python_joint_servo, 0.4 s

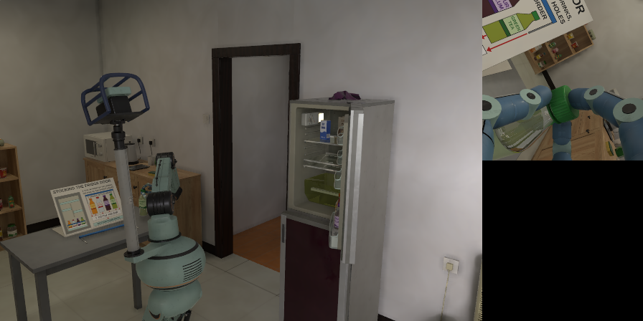R joints 46 58 81 -66 -73 94, 623 -356 998, 96 26 -8, 27 -82 51, 21, tips 0 -20 146, 12 7 146, -19 10 146. Torso joints 290. Base. Camera -1555 1153 1761, 64 -74 -21, -75 -66 0
arm.servo_j([0.795, 1.010, 1.419, -1.147, -1.281, 1.645])
arm.gripper.move(0.021)
arm.move_thumb(0.000, -0.020, 0.146)
arm.move_index(0.012, 0.007, 0.146)
arm.move_middle(-0.019, 0.010, 0.146)
torso.move(0.290)
base.move(0.000, 0.000, 0.000)

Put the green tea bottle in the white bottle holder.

arm.servo_j([0.815, 0.936, 1.510, -1.115, -1.271, 1.627])
arm.gripper.move(0.006)
arm.move_thumb(0.000, 0.001, 0.135)
arm.move_index(-0.011, -0.007, 0.129)
arm.move_middle(0.008, -0.004, 0.129)
